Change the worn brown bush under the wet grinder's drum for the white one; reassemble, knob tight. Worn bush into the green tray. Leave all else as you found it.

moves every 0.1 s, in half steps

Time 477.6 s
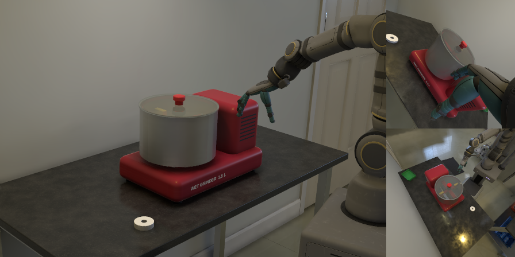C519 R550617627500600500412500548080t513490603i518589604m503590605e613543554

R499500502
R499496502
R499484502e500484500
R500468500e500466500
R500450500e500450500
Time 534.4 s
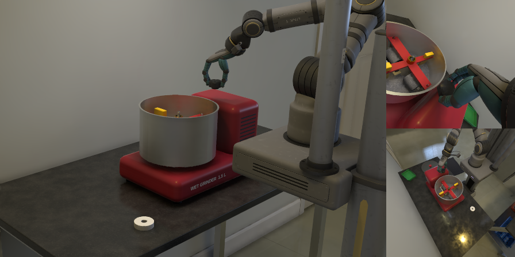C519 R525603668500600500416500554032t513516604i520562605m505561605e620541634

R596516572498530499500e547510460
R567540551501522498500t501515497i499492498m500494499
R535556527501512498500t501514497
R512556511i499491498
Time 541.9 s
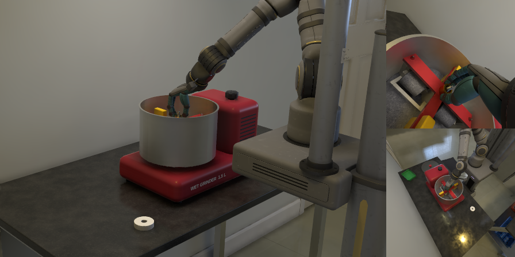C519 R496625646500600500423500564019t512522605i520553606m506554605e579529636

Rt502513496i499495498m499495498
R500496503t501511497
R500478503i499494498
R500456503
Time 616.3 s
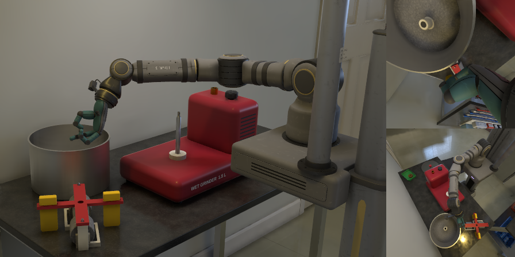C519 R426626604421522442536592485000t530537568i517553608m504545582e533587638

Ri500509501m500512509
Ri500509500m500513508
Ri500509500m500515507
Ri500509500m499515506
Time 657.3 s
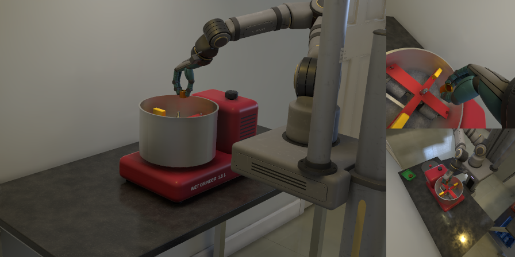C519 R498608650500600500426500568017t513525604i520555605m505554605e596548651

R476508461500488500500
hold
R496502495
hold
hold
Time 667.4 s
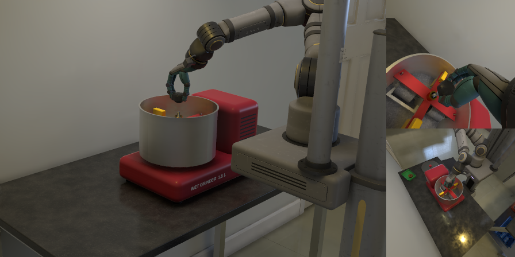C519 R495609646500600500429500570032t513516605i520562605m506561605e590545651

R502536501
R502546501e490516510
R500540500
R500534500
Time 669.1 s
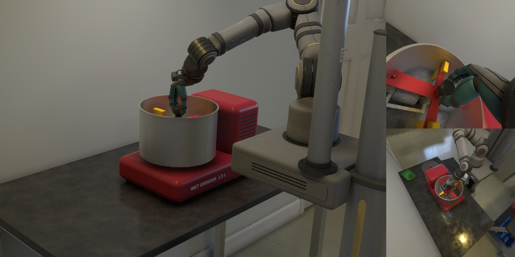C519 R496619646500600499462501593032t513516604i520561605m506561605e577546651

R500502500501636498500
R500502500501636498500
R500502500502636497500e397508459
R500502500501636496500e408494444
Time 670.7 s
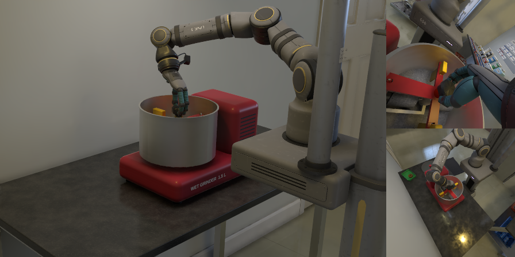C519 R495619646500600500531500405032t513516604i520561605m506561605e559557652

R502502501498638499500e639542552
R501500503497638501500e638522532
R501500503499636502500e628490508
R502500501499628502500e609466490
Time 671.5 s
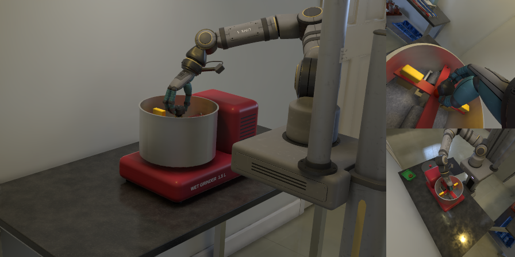C519 R495619646500600499422499438032t513516604i520561605m506561605e590556656

hold
R500500500t502509498i499496499m500496499
R498500499498492499500t499500500i500499500m500499500
R497500501500452500500t500499500i500501500m500501500
R497500501500408500500t500499500i500502500m500502500
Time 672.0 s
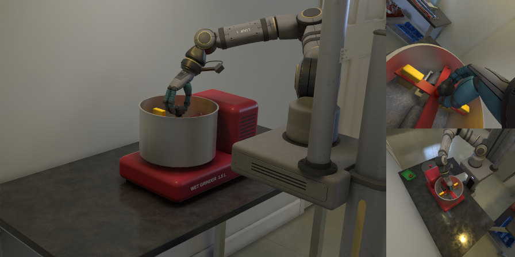C519 R495619646500600499426499433035t513514604i520562605m506562605e589558657

R497500501499376502500t500498500i500502500m500503500
R500500500499366502500t500498500i500503500m500503500
R501500498499362502500t500496500i500504500m500505500
R501500498500362500500t500497500
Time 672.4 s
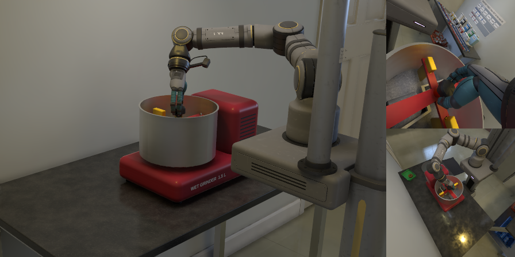C519 R495619646499600499493499400040t513512604i520566605m506566605e571568659

R500500500500362500500
R500500500500362500500
R500498500502362501500e411472449
R498498499502362501500e427440440
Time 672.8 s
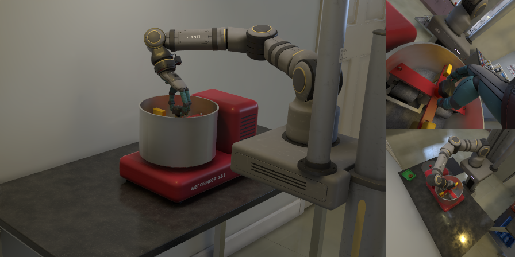C519 R495620646500600498569499428045t513510604i520568605m506568605e552569652

R500496500502362501500e445416435
R500496500502362501500e463406433
R502496501502362501500e484406438
R502496501502362501500e505412450
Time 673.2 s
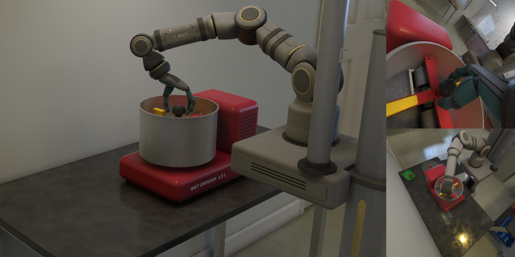C519 R495620646500600499600500502045t513510604i520568605m506568605e544554641

R503498502500362500500
R502498501500362500500
R502498501499362502500
R500498500499364502500
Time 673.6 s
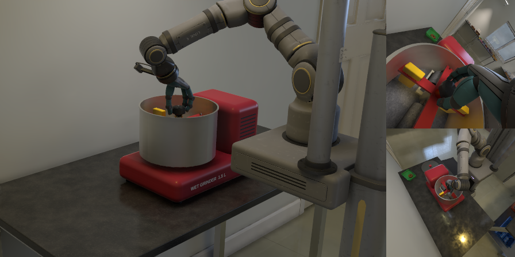C519 R495619646500600500566500575045t513510604i520568605m506568605e550541637

R502498501499364502500
R502500501500364500500
R502500501500362500500e602456497
R501500498500362500500
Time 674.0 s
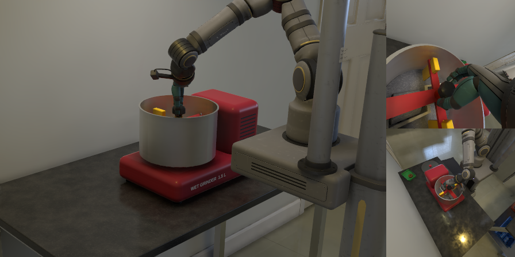C519 R495619646500600500490500600045t513510604i520568605m506568605e565531635

R501500498499362502500
R501500498499364502500e605500516
R502500501499372502500e599528539
R501498503498382503500e588554558
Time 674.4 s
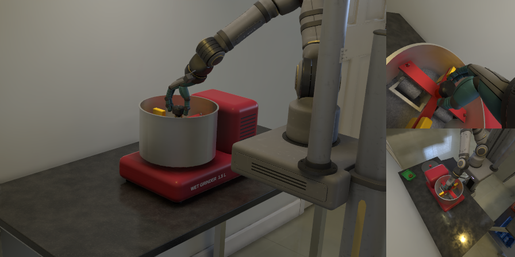C519 R495620645501600500421501561045t513510604i520568605m506568605e583530638

R498496506498408503500
R497496505498446503500
hold
hold
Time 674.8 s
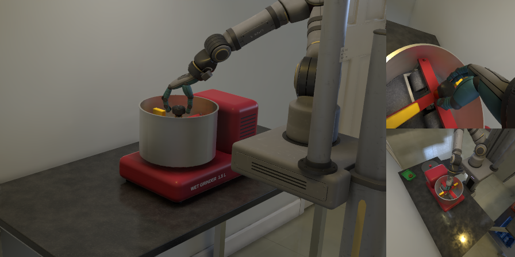C519 R495619646500600499403500524045t513510604i520568605m506568605e592538645

hold
R501500503500500500500
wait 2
R500500500
Rt500506500i500495500m500495500
R500500500500502500500
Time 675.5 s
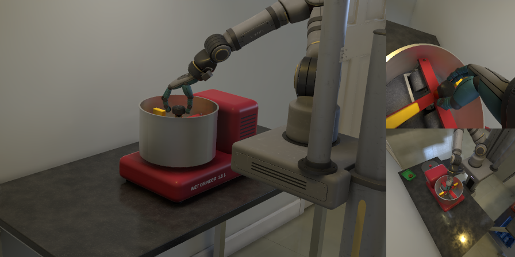C519 R495619646500600499403500524044t513511604i520567605m506568605e592538645

Ri500495500m500495500
Rt499500500i500495500m500495500
R500500500500520500500t500499500i500495500m500495500
R500500500498552499500i500498500m500495500
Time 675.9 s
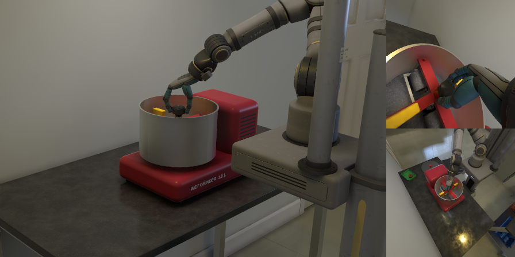C519 R495619646500600499403500525036t513513605i521562605m506562605e591537644

R500500500499586497500t500505499m500499499e442448450
R500500500501610498500t501514498i499496499m499496498
R501498503503626499500t501521496i498491498m499491497
R501496503502634501500t501517497e400496480
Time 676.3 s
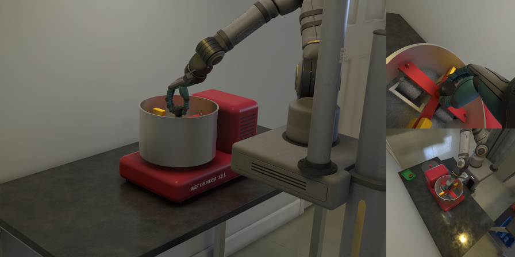C519 R495620646501600499434501575032t513516604i520560605m505562605e579529636

R501496503502638501500t501512498i499493499m500492498
R501498503501640498500i499494499
R502498501501638498500t501515497i499493498m500492497e396546504
R501498498501638498500t501517496i499492498m500491497
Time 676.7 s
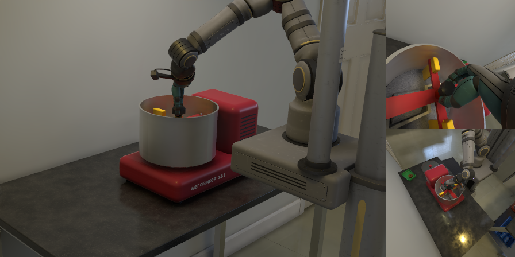C519 R495620646500600499511501599032t512516604i520560605m505561605e561533636

R501498498501638498500t502519496i499491498m500490497
R501498498499638497500
R501498498499638497500
R501498498498638499500m499489496
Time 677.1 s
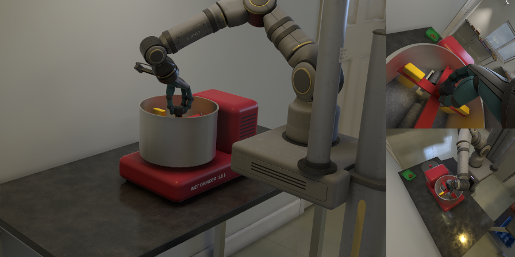C519 R495620646500600500581500559032t512517604i520561605m506562606e548543636

R501498498498638499500
R499498497500638500500
R499498497500638500500e498544528
R498498499500638500500
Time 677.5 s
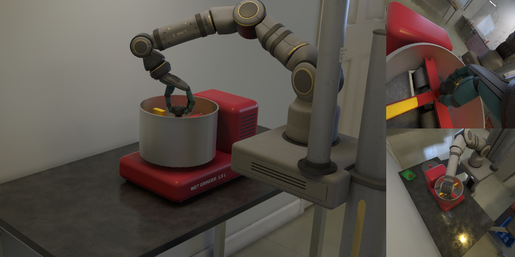C519 R495620646500600500598500481032t514517604i521561606m505562605e543552639

R498498499497638501500
R498498499497638501500e561520556
R498498499497638501500t499517495i498489497e588524570
R497498501499640502500e615532577
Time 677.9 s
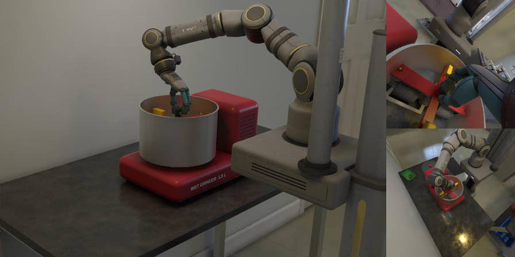C519 R496620646501600500554499416032t515517604i521561605m505562605e552555648

R497498501499640502500e632534569
R497498501499640502500e640538557
R496496502499640502500t498518496i499491498e644526538
R494494501501640503500e632494513
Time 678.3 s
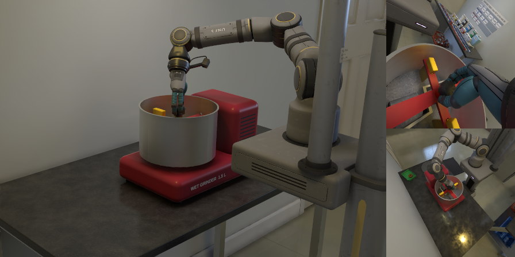C519 R496620646501600500474500403032t514516604i520560605m505561605e574561658

R496496502501636503500e617470493
R496496502498598503500
R498496503498554503500
hold
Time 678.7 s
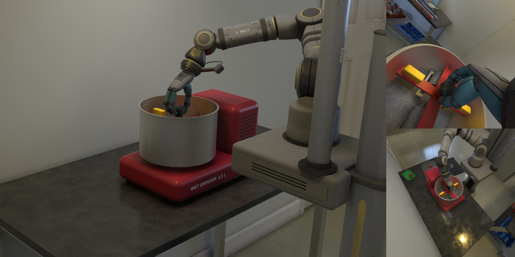C519 R496620645501600499422500437032t512515604i521559605m505561605e589556656

R497496505
hold
Rt500516497i499494499m500493498
Rt500506499i500498499m500497499
R497498505501492503500t500499500i500501500m500501500
R497498505501456503500t500499500i500501500
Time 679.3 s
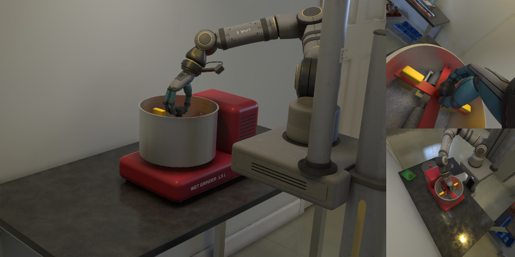C519 R495620645500600498422499438034t513514604i521560605m506562605e590556656

R498498503501412503500t499498500i500502500m500502500
R498500503501378503500t499498500i500502500m500502500
R499500502501364503500t499496500i500506500m500505500
R500500500499362502500t500497500i499507500e373544490
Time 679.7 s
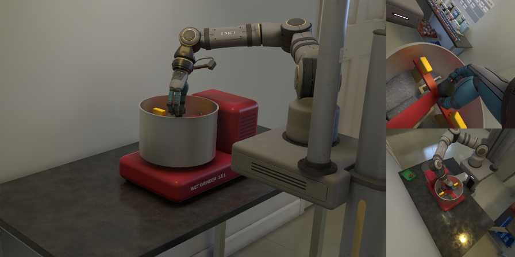C519 R495620646500600499471499404039t512512604i521564605m506564605e576566659

R500498500500362500500t500499500i499505500m500504500
R502500501500362500500t501500500
R502500501502362501500
R500498500502362501500e410472448
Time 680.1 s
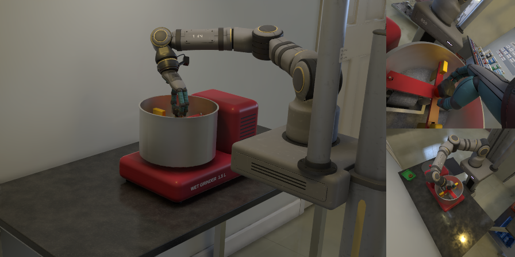C519 R495620646500600498550499414045t512510604i520568605m506568605e556570654

R500498500502362501500e424442441
R500496500502362501500e442418436
R502496501502362501500e462408435
R501496503500362500500e483406437
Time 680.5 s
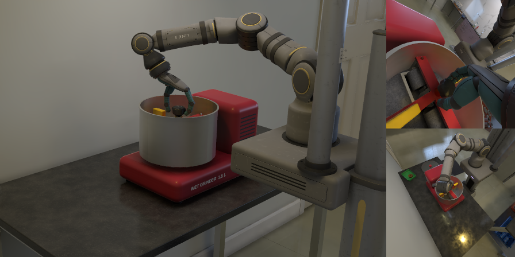C519 R495620646500600499598500479045t513510604i520568605m506568605e545558644

R501498503500362500500e503410446
R502498504500362500500
R503498502499362502500
R502498501499362502500
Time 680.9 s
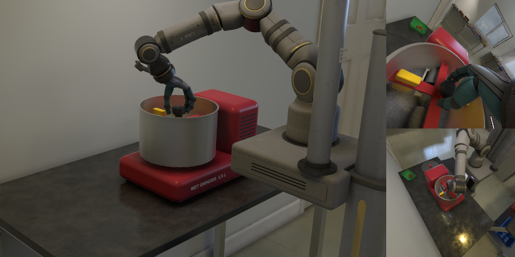C519 R495620646500600500582500558045t513510604i520568605m506568605e547544637

R500498500499362502500
R501498498500364500500e582442498
R503498499500364500500
R503500499500364500500
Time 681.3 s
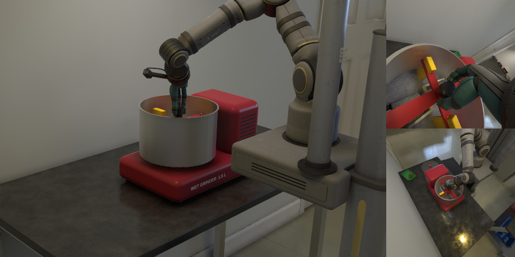C519 R495620646500600500513500599045t513510604i520568605m506568605e561534636

R502500501499362502500e606464498
R500500500499362502500
R502500501499364502500
R502500501499372502500e598524534
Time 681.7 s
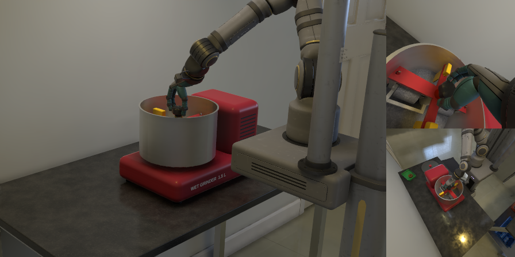C519 R495620646500600500444501583045t513510604i520568605m506568605e578529636

R502500501499384502500e587548553
R498496503498404503500
R497496505499440504500
hold
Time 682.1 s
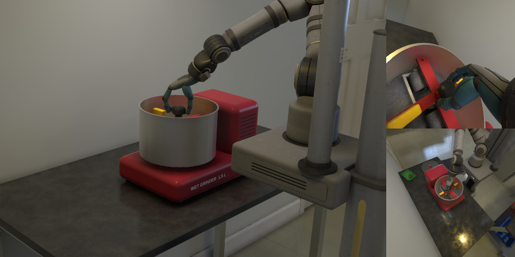C519 R495620646500600500404500527045t513510604i520568605m506568605e591537644

hold
hold
hold
hold
R500498500498502499500t500503500i500498500m500499500
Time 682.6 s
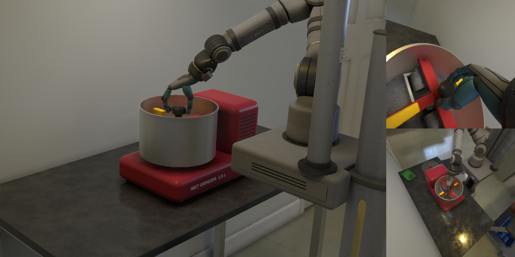C519 R495620646499600500403499524045t513510604i520568605m506568605e591537645

Rt500506500i500495500m500495500
R500500500
R500500500500506500500t500505500i500495500m500495500
R500502500500534500500t500499500i500495500m500495500
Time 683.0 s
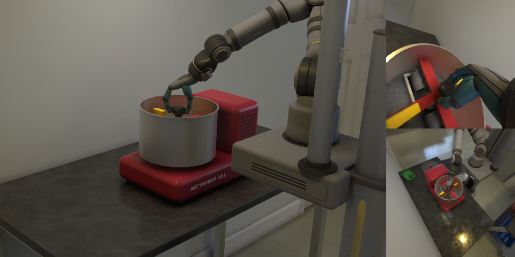C519 R495620646500600499404500526036t513514604i520563605m506563605e591537645

R500500500498566499500i500495500m500495500
R499500502501596498500i500495500m499500500e435452450
R501500503501616498500t500506499i500498499m500498499
R502498504503630499500t501515498i499495499m499494498
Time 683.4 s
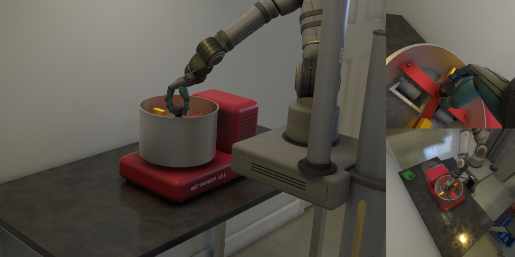C519 R495620646500600499433501574034t513514604i520560605m505563605e582530637

R502498504503638499500t502522496i499492498m500490497e397506487
R502498501501640498500t501515498i499494499m500492498
R502498501501638498500t500515497i499492498m500491498
R502498501501638498500t500517496m500490497
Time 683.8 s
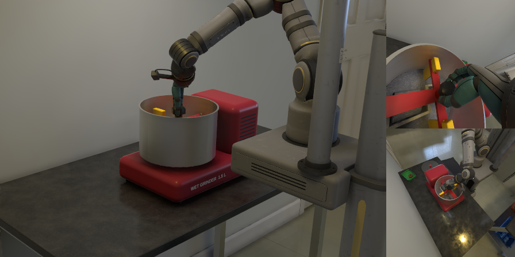C519 R495620646500600499509501600032t513516604i521560605m506562605e564532636

R503498499501638498500t501519496i498491498m499489497
R503498499501638498500t502520495i498490498e419562508
R501498498499636497500
R501498498499636497500m500488496
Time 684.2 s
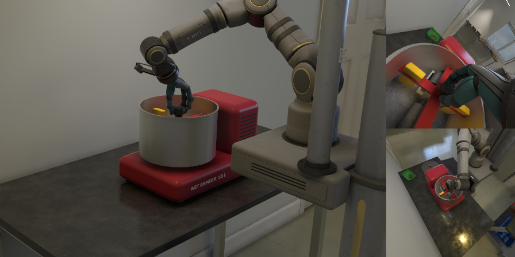C519 R495620646500600499579500561031t513517604i520560605m505563606e549542637

R501498498499636497500
R501498498500638500500t500518496
R499498497500638500500
R499498497500638500500
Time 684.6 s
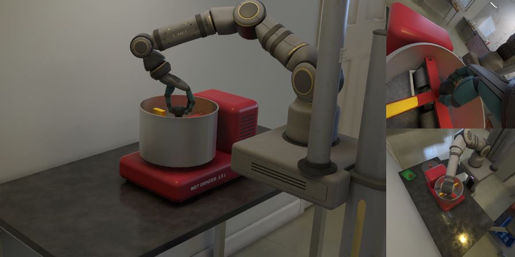C519 R495620646500600500600500493032t514517604i520561605m506563606e543551639

R498498499500638500500
R497498498500638500500e546520549
R497500498500638500500e574526565
R497500498499638502500e602530575
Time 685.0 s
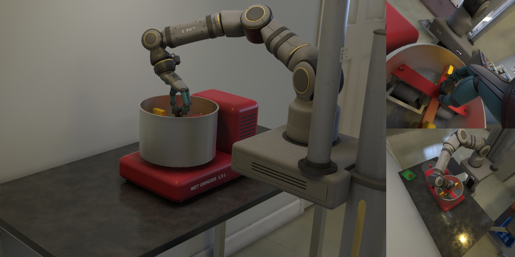C519 R496620646501600500563499423032t515517605i520561605m506562605e549555646

R497498501499640502500e621528571
R497498501499640502500e636534564
R497498501499640502500t497519495e645536551
R494496501501640503500e642518530
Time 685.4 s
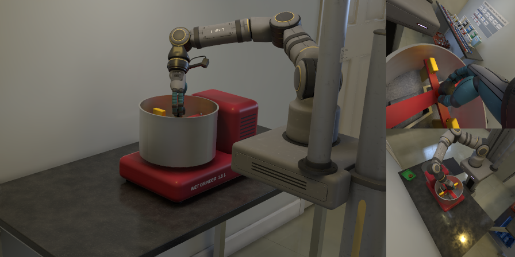C519 R496620646502600499476500403032t514516605i520560605m506561605e571560657

R494496501501640503500
R495496504501622503500e600456486
R495496504499580504500
hold
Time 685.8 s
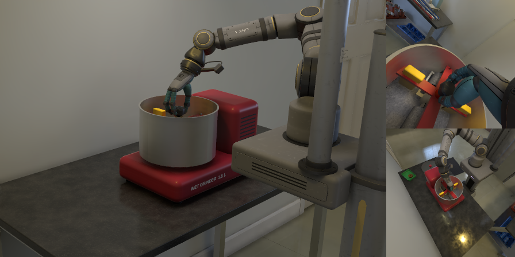C519 R495620645501600498423500437032t513515604i520559605m506561605e588556656

R497496505
hold
hold
R497498505t500513498i499495499m500494499
R497498505502490501500t500502500i500499500m500499500
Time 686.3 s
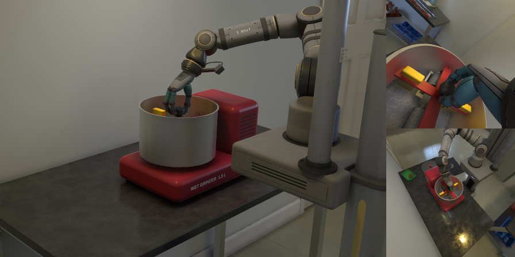C519 R495620645501600498422499438032t513515605i520559605m506561605e589555656

R497498505502452501500t500499500i500501500m500501500
R497498505502408504500t500499500i500501500m500501500
R497500505499376504500t499498500i500502500m500502500
R498500503499364504500t499498500i500502500m500503500
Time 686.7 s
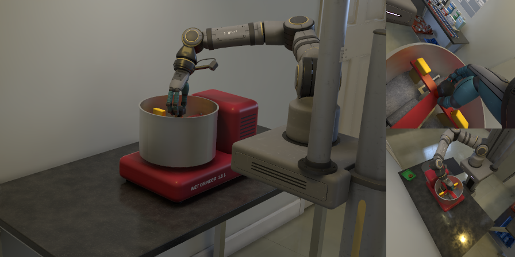C519 R495620646501600499453499411037t514513605i520562606m506563605e581563659

R499500502501360503500t499496500i500507500m500505500
R502498501501360503500t499497500i499507500
R502498501502362501500t500499500m500503500
R502498501502362501500i500502500
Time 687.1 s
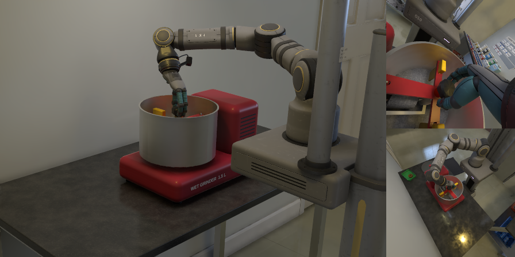C519 R495620646500600499543499410045t513510605i520569606m506567605e560568656

R500500500502362501500i500499500e410474448
R500498500502360501500e427444440
R499496502502362501500e445420435
R502496501500362500500e463408433
